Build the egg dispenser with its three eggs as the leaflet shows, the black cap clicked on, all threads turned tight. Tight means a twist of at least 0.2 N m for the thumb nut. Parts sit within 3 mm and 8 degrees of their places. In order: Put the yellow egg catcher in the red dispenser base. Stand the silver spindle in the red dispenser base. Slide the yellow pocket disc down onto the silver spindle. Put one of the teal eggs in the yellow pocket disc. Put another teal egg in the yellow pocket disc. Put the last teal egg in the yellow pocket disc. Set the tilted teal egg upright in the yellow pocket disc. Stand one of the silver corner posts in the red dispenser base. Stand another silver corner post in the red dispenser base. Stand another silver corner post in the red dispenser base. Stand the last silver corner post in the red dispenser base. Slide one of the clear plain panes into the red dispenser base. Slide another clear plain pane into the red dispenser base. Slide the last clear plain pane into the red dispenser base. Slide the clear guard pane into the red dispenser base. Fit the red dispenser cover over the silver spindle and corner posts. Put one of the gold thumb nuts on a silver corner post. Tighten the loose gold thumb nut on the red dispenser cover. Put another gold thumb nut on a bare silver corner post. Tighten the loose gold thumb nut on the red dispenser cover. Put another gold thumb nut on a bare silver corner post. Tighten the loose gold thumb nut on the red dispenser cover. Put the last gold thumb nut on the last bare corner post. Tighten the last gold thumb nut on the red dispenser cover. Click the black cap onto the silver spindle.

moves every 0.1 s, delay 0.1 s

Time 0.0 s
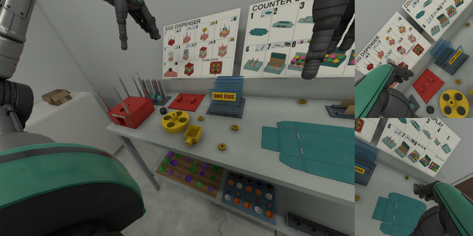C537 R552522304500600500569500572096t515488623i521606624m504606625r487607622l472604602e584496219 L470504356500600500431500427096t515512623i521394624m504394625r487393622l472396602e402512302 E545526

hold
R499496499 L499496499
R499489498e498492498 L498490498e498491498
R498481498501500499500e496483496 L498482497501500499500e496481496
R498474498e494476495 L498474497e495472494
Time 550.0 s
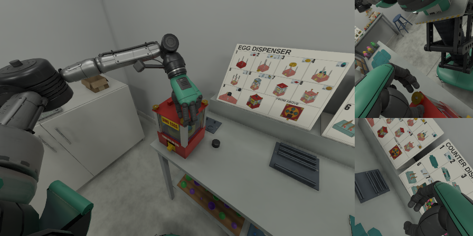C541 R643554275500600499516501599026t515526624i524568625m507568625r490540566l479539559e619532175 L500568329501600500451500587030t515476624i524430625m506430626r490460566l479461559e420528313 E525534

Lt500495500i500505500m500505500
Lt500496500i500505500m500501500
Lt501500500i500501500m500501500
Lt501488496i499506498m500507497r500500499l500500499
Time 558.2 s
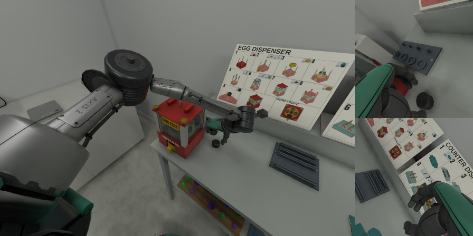C541 R643554275500600499516501599026t515526624i524568625m507568625r490540566l479539559e619532175 L539610344501600500538500407050t514486625i523421625m506420625r490460566l479461560e470527316 E525534

L499505500500499500500
L498511499501499501500e500512501
L499515499e499519501
L499516500
L499514500
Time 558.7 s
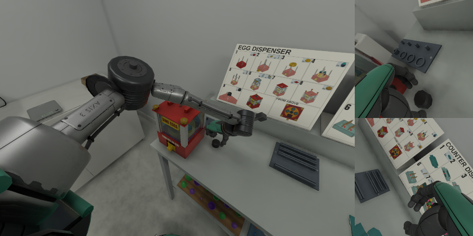C541 R643554275500600499516502599026t515526624i524568625m507568625r490540566l479539559e619532175 L538614344500600501538501408050t514486625i523421625m506420625r490460566l479461560e470532316 E525534

L500512499
L500506500
hold
hold
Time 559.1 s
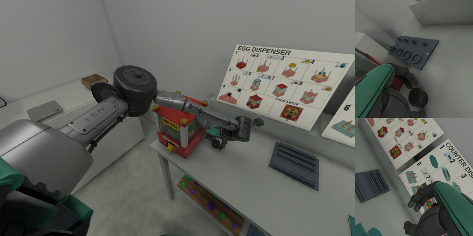C541 R643554275500600499516502599026t515526624i524568625m507568625r490540566l479539559e619532175 L539619344500600501538501408050t514486625i523421625m506420625r490460566l479461560e471536316 E525534

Lt501495500i500503500m500503500
Lt501493500i500505500m500505500
L500500500m500505500
Lt500495500i500505500m500505500
Lt500496500i500505500m500505500
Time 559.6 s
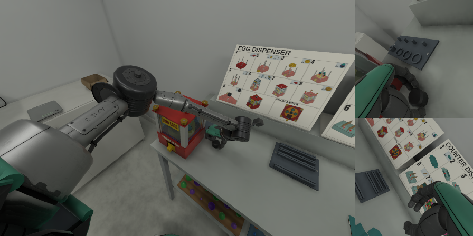C541 R643554275500600499516501599026t515526624i524568625m507568625r490540566l479539559e619532175 L538619344500600501538501408042t515481625i523424625m506424625r490460566l479461560e471536316 E525534

Lt500496500i500505500m500505500
Lt500495500i500505500m500505500
Lt500500499i500505500m500501500
Lt500492498i500503499m500503499r500500499l500500499
